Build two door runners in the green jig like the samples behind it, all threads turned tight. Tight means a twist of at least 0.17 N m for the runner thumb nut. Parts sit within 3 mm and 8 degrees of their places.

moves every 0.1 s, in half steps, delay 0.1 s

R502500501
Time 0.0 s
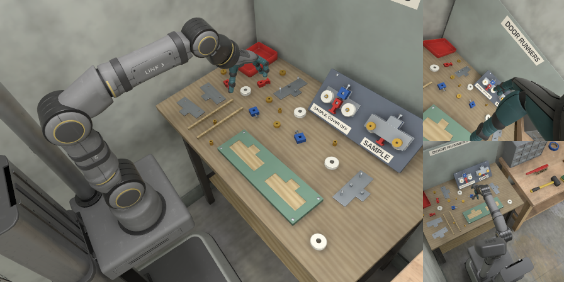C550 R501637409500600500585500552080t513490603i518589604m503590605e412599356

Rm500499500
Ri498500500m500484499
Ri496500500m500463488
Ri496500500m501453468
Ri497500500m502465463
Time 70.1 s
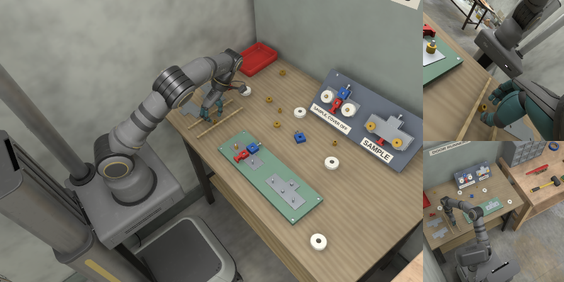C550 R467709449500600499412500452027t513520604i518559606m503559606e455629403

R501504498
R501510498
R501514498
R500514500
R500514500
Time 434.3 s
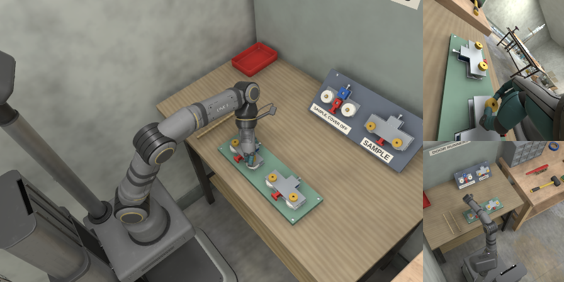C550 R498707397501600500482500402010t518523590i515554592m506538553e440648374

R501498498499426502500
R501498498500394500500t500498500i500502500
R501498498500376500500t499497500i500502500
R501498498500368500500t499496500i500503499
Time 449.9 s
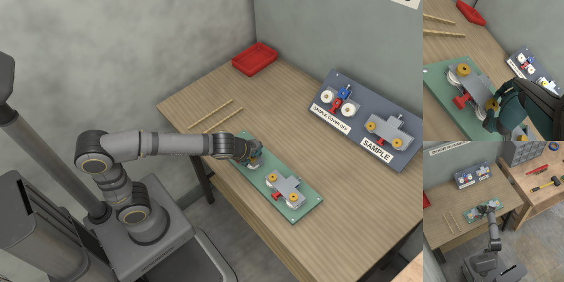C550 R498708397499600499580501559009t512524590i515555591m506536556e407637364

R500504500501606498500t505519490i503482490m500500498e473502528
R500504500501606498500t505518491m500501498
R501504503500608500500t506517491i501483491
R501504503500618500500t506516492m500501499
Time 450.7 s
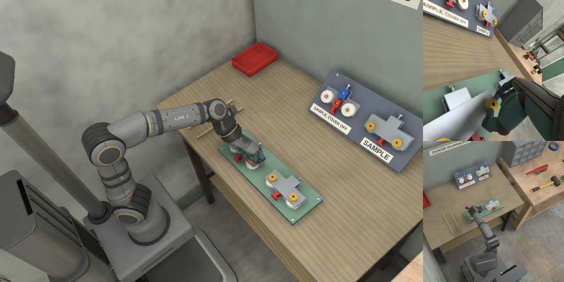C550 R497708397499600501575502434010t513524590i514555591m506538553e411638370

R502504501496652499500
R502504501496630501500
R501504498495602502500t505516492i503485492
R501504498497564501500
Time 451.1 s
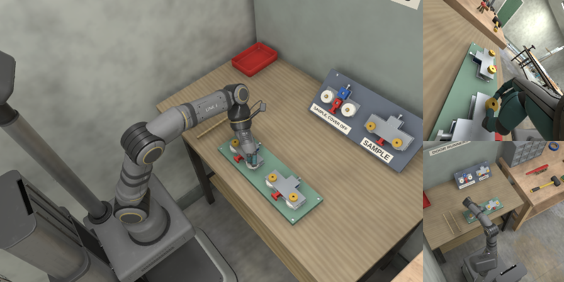C550 R498708397501600501504501400010t513524590i515555591m506538553e434644372

hold
hold
R503502499499504502500t505517492i501484491
hold
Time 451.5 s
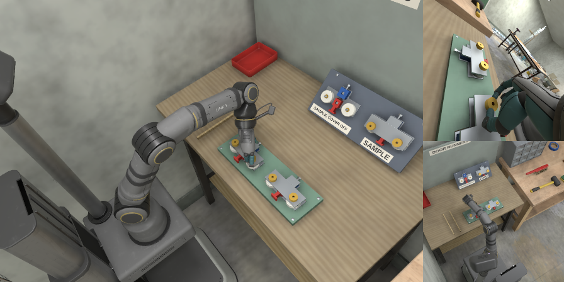C550 R497708397501600500484500401010t513524590i517555591m506538553e439648374

hold
hold
R503502497500498500500t504510496i500490495
R503500497500490500500t501501500i500499500
R503500497500460500500t500499500i500501500
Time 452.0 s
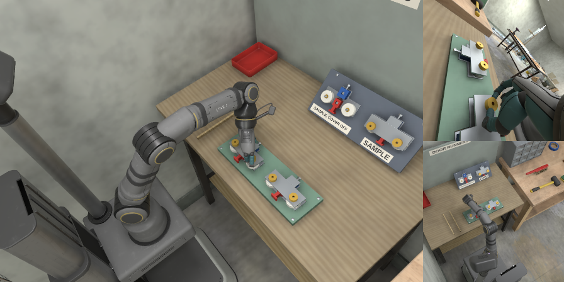C550 R497708397501600500484500401010t513524590i518555591m506538553e440648374

R503498497499426502500t500498500i500502500
R503498499499390502500t500497500i500502500
R501498498499366502500t499498500i500502500
R501498498500352500500t499498500
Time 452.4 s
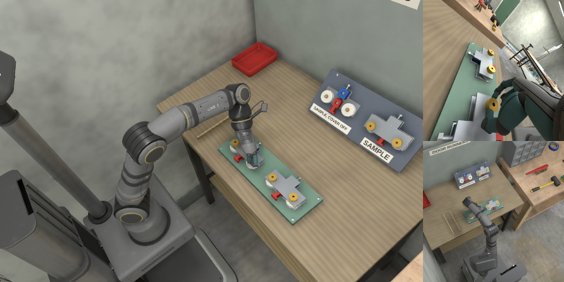C550 R498708397500600500517500402013t514521590i518557592m506538553e433644372

R499498497500348500500i499501500m500500502
R500500500500352500500t501500500i498501500m500500505
R500498500501360498500t501500500m500498506
R504498501501372498500i498500500m500499506
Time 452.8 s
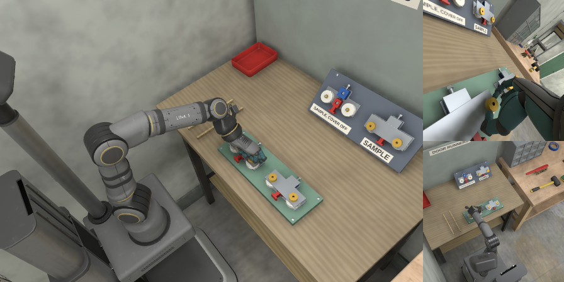C550 R497708397498600500585502448015t513520590i517559592m506537555e410638370

R506494500501382496500m500500504
R506496500501390496500i499500500
R504496499501394496500
R504498499501394496500
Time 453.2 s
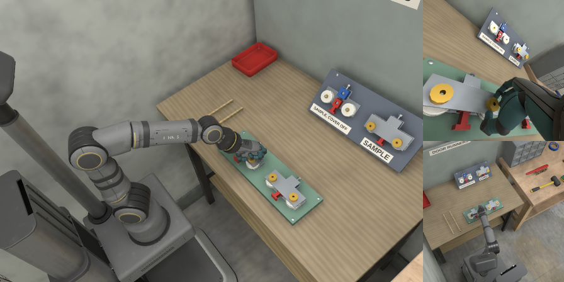C550 R497708397498600500599502515015t514520590i515559592m506537561e402638367

R504498499501392498500m500500501
R504500501501382498500
R503498503501366498500
R503498503503352499500
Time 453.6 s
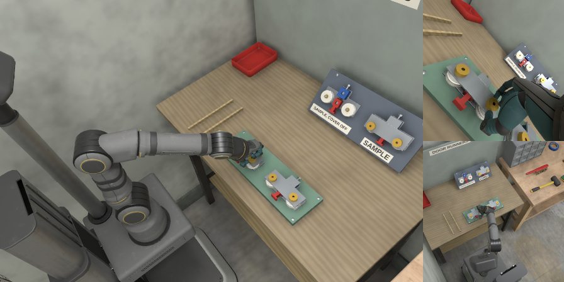C550 R498708397499600499573502569015t514520590i514559592m506537562e408638365

R503498503503346499500
R502500501503364499500
R500500500503390499500
R498500499502430501500
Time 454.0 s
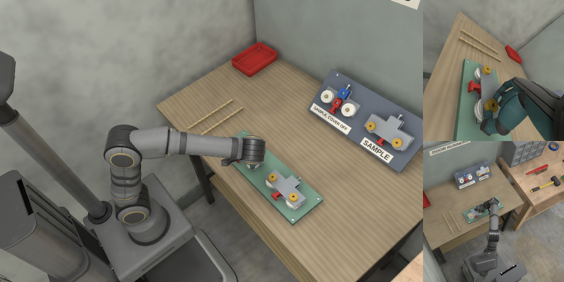C550 R498708397500600499498501600015t514520590i514559592m506537562e426641369

R500500500502462501500
R500500500
hold
hold
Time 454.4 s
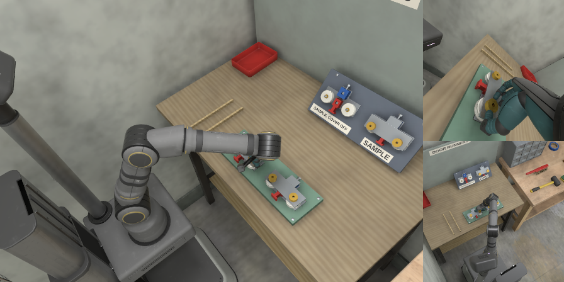C550 R498708397500600500467500595015t514520590i514559592m506537562e433644370

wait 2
Rt501504500i500496500
R500500500500502500500t501505500i500495500
R500500500500512500500i500495500
R500500500500526500500t500503499i500496498
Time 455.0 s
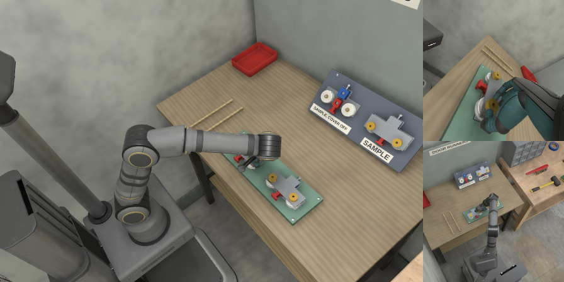C550 R498708397500600500468500595011t514522591i514556592m506537562e433644370

R500500500500550500500t501512495i502488493m500500498
R502502501500570500500t502521489i504481487m500500497
R501502498500586500500t503523488i505479486
R501502498499592502500t503524487i505477485m500500497
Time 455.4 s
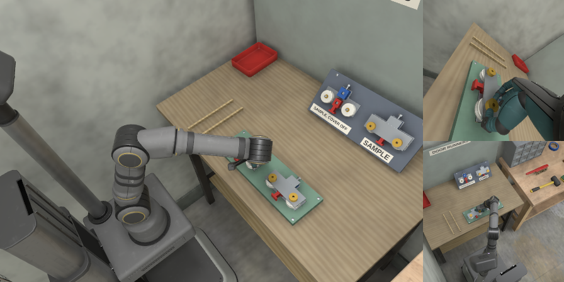C550 R498708397500600500496500600010t514523590i515556591m506537560e428642369

R501502498499594502500
R501504498500594500500m500500497
R500504500500596500500
R501504498500596500500
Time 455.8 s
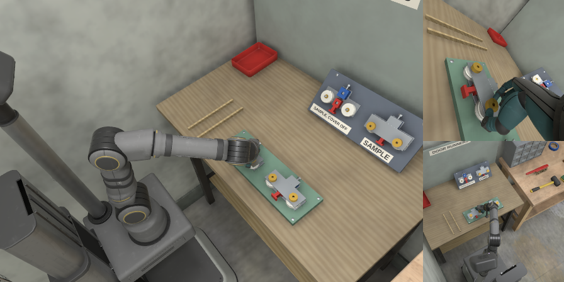C550 R498708397500600500548500588010t514524591i515556592m506537556e416638366

R501504498500594500500m500500498
R501504498500592500500
R501504498500580500500
R502504501500566500500m500501498
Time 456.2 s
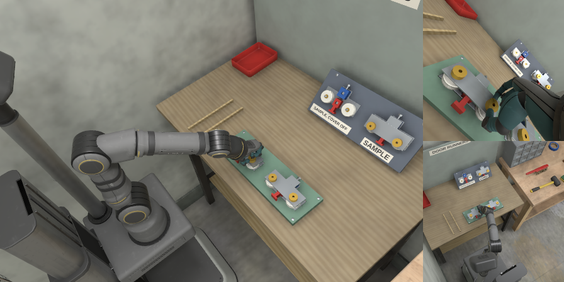C550 R498708397500600500586500551010t513524591i515556592m506537554e405637364

R503504499500542500500
R503504499500522500500
hold
hold
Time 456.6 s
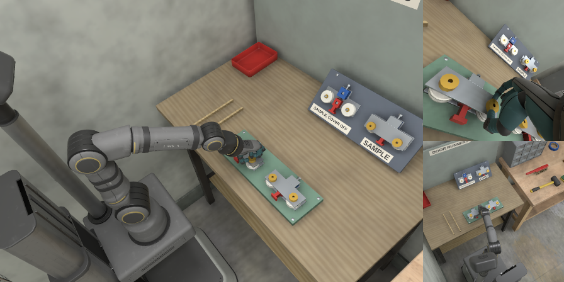C550 R498708397500600500595500530010t510523591i515556592m506538553e402638365

Rt508524486
hold
hold
R503504497499518502500
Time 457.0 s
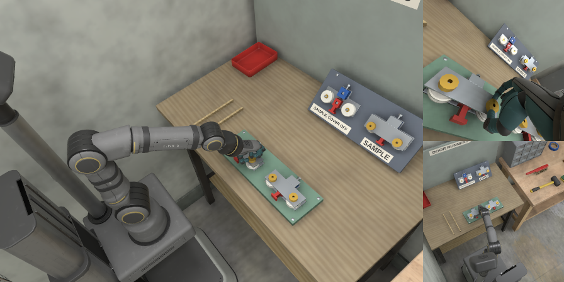C550 R498708397500600501596499529010t511523591i515556592m506538553e402638365

R503504497499534502500
R503502497500534500500
hold
hold
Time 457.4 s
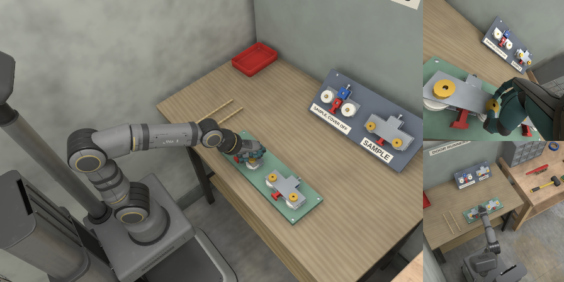C550 R498708397500600501599499515010t511523591i516556592m506538553e402638366

hold
hold
hold
R501504498499516504500t509524485
R501504498499530504500
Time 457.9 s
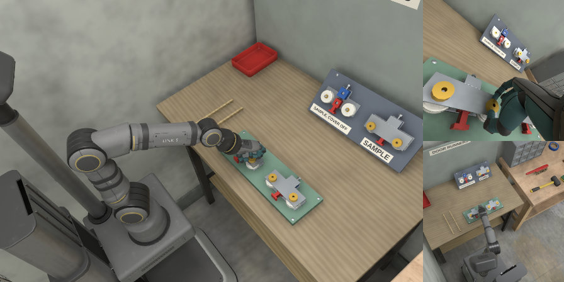C550 R498708397501600501599499513010t510523591i516556592m506538553e401638366

R501504498499528502500
R501504498498518499500
hold
hold
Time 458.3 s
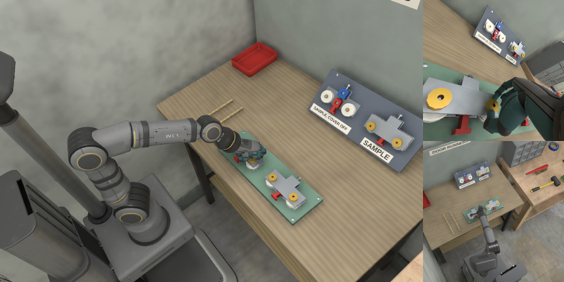C550 R498708397501600501600499501010t511524591i516556592m506538553e402638367

hold
hold
R502500501500500500500
Rt510524485i504477485
hold
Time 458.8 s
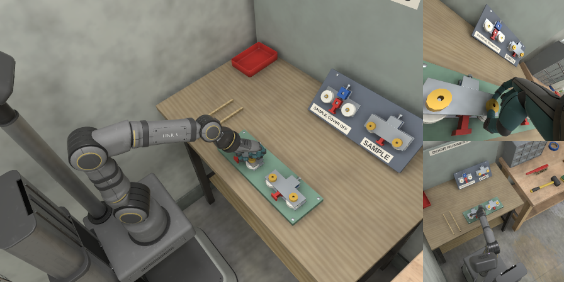C550 R498708397501600501600499500010t511524591i516556592m506538553e401638367

hold
R502500501500500500500
hold
hold
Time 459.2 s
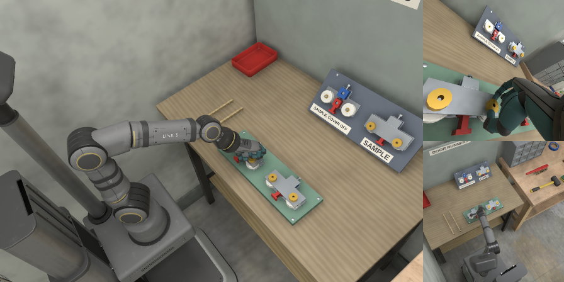C550 R498708397501600501600499501010t511524591i515556592m506538553e401638367

hold
Rt510524486i504478486
Rt506512495i502488495
Rt500499500i500499500
Ri499501500
Rt499498500i499502500
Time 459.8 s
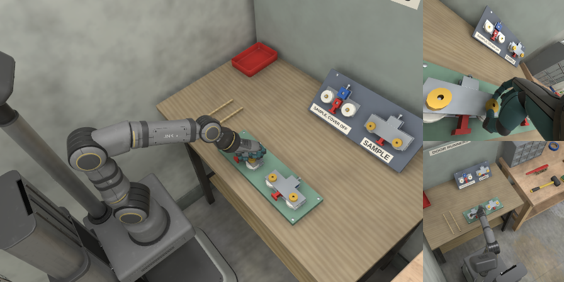C550 R498708397501600501600499501011t512523591i516556592m506538553e401638367

Rt499498500i500503500
Rt499497500i500503500
hold
Rt501499500m500499502
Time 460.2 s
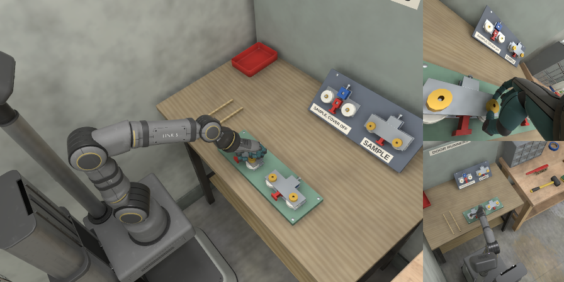C550 R498708397501600501600499501015t511521591i515559592m506538553e401638367

Rt502500500m500499506
Rt503500500i499500499m500498506
Rm500499506
Rm500500504
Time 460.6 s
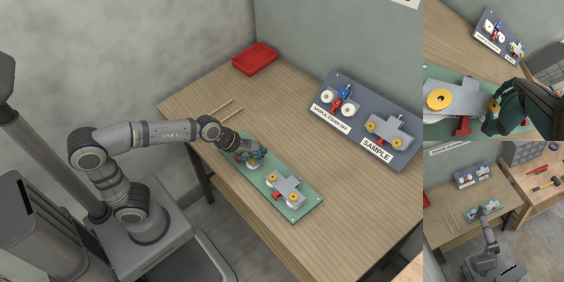C550 R498708397501600501600499501016t512519591i515560592m506536558e401638367

hold
Rm500501502
hold
Rt501500500
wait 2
R501500498499502502500t500497500i500503500
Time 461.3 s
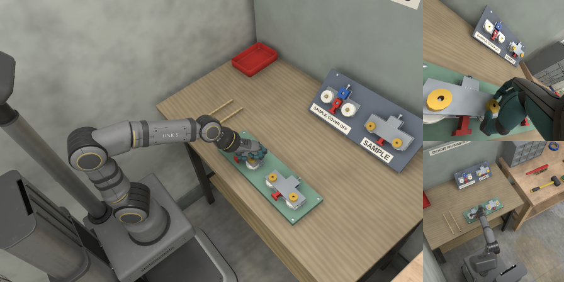C550 R498708397501600501600499501016t514519591i514559592m506537562e401638367

R501502496t497491500i499509500
R501500496499502504500t499487504i499514505
R503500499499502502500t499487506i499512506
R502498501
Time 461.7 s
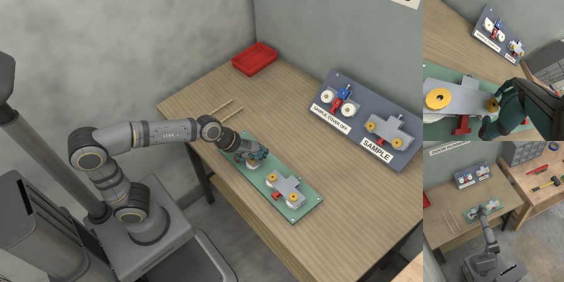C550 R498708397500600500600500500032t513509593i513571595m506537562e402638367

R502496501i500503502
R500488500
R501478498
R501456498
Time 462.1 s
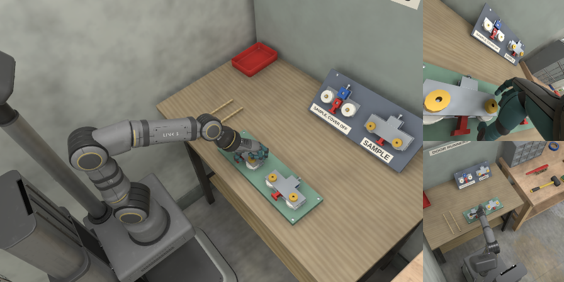C550 R498707397500600500600500499040t512503597i513576598m506537562e402638367

R502434501
R502414501
R502406501
R501404498
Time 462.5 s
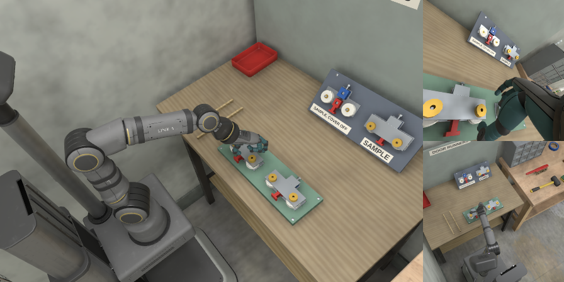C550 R498696397500600500600500499040t512503597i513576598m506537562e399638367

R500410500
R500428500
R502450501
R502474501
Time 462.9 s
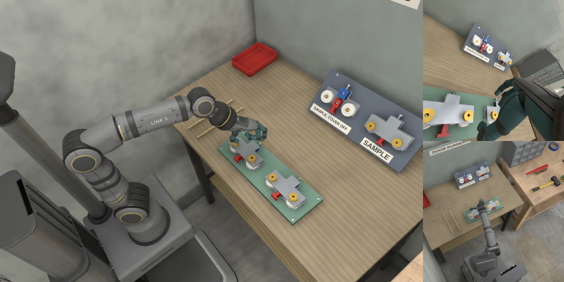C550 R498682397500600500600500499040t512503597i513576598m506537562e398638366

hold
hold
hold
hold
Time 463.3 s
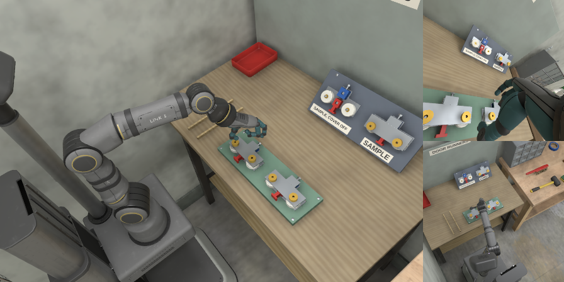C550 R498680397500600500600500499040t512503597i513576598m506537562e399638366

hold
hold
hold
hold
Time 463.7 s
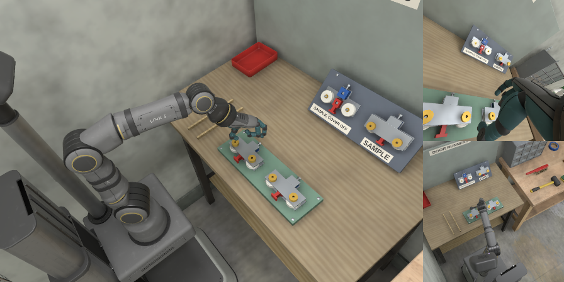C550 R498680397500600500600500499040t512503597i513576598m506537562e399638366

hold
hold
hold
hold
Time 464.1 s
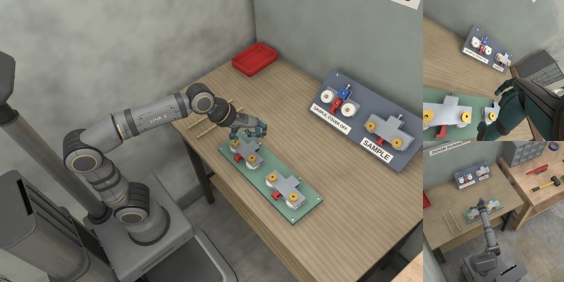C550 R498680397500600500600500499040t512503597i513576598m506537562e399638366

done
